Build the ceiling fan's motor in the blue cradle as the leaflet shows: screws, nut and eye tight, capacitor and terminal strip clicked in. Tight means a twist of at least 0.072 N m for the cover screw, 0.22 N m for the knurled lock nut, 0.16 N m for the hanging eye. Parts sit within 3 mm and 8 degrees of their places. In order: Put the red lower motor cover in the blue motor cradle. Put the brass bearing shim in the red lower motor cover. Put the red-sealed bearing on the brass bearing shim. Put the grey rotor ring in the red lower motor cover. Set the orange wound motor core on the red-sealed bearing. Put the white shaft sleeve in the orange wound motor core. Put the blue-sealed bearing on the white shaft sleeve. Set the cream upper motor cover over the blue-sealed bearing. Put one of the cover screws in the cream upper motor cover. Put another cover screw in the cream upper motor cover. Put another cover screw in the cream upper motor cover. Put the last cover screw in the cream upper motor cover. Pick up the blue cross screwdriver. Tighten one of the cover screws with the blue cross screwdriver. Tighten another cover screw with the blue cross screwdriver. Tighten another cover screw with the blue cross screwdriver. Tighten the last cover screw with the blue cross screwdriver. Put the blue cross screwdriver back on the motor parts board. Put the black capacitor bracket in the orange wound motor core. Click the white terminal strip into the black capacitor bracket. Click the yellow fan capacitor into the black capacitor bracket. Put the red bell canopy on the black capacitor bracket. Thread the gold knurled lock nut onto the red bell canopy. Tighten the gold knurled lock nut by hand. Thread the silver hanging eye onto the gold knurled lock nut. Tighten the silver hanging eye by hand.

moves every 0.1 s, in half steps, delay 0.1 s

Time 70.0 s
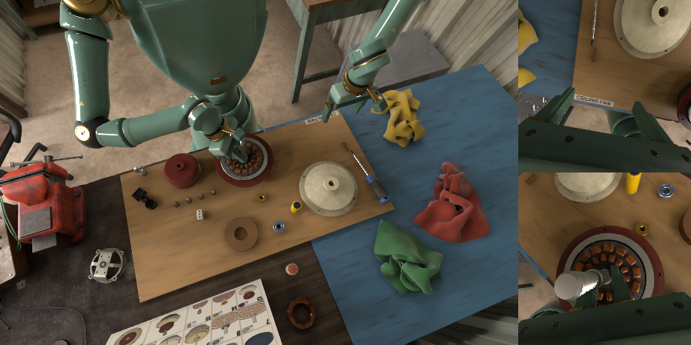C568 R490681340548587484471499404021e394645344 L562661366500600501405500468094e596590428

hold
hold
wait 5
R500500500500500500505
hold
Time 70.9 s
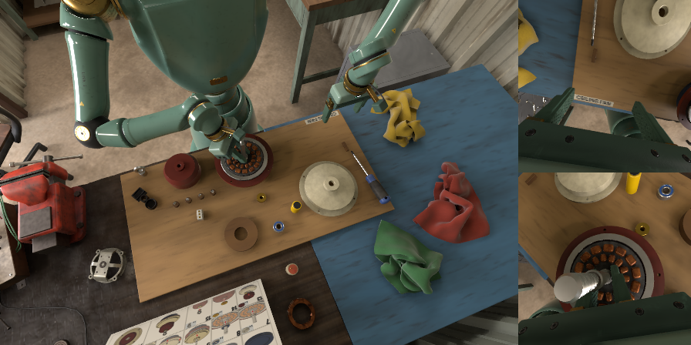C568 R490681340548586485471499404021e394645344 L563661366499600502405500468094e596590428

R496494502
R488480504
R478460507
R468434511
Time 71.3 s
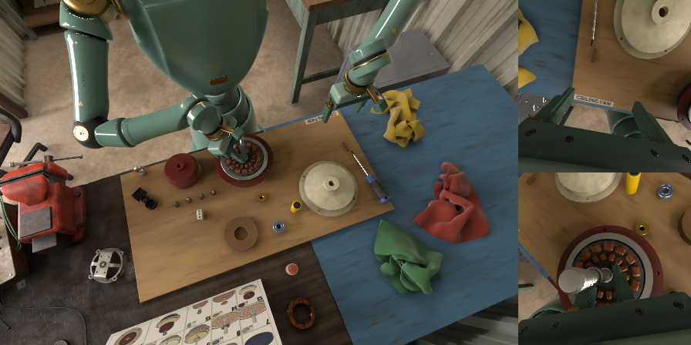C568 R490680341548586485471499404026e393644344 L563661366499600502405500468094e596591428

R466414511
R478402507
R492398500500500502500e515436459
R502396494e525430459
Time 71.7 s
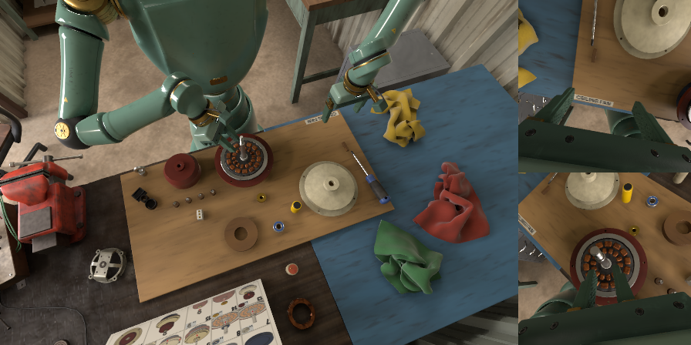C568 R484663342548586484470499404026e390635338 L562661366499600502405500468094e596590428

R513404482500502502504e529432463
R530436453500508500500
R546474426502514500506
R551510416502516500500
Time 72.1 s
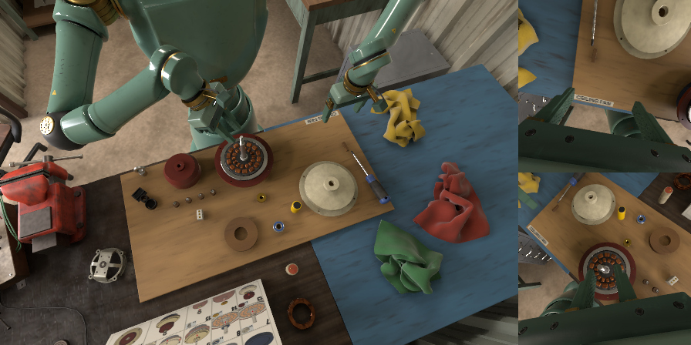C568 R487645337547586483468499405030e395622331 L562661366500600501405500468094e596590428

R551530414500518500503
R551540416498516500500
R551542416498516500503
R551542416500516498500
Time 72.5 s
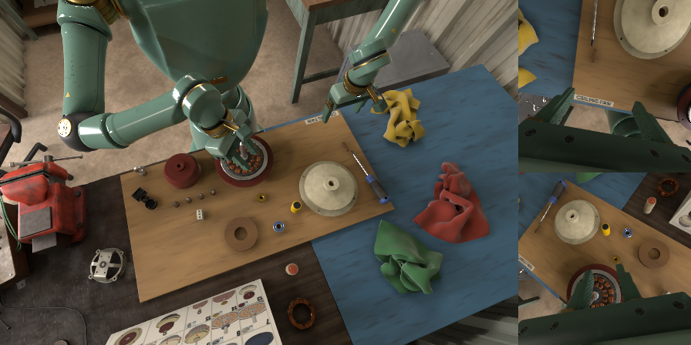C568 R499651317544587478456500410040e408625331 L562661366500600502405500468094e596591428

R551542416498516498504
R551542416498516498500
R547546420498516500503
R542556427498516500500
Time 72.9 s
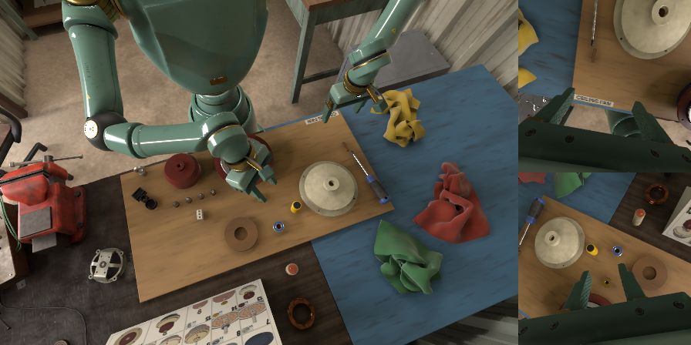C568 R508659302541587474447500415044e417626333 L562661366500600502405500468094e596591428

R536568439498514498500
R525576459
R513582478
R506586490
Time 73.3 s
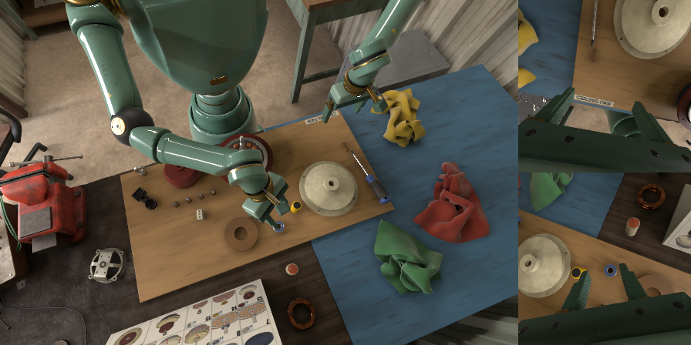C568 R515673289539588471440500420047e429628336 L563661366500600502405500468094e596591428

R502584496
R500566500498502500500
R498548502
R498524502
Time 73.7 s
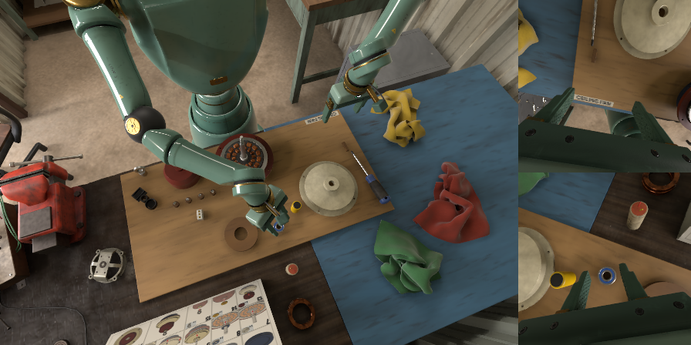C568 R516690288538588470440499420047e433633340 L563661366500600502405500468094e596591428

hold
hold
hold
R500514500500498498500
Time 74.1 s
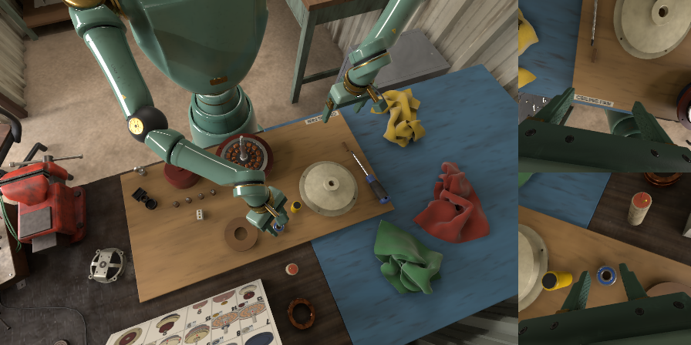C568 R515693288538587470440499420047e433634341 L563661366499600502405500468094e596591428

R500526500
R500520500
R500504502498500500500
hold
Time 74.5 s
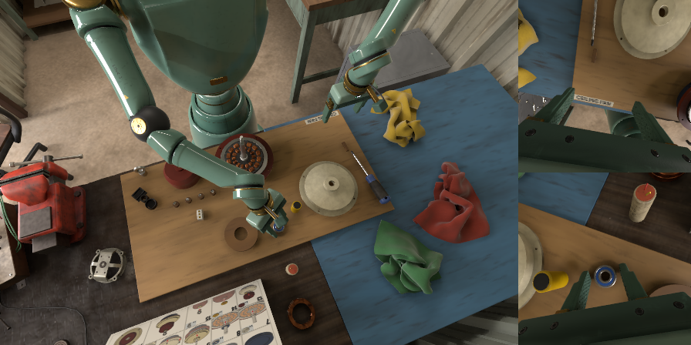C568 R515696288539587470440499420047e434635342 L563661366499600502405500468094e596591428

hold
R500500500500500500484
hold
hold
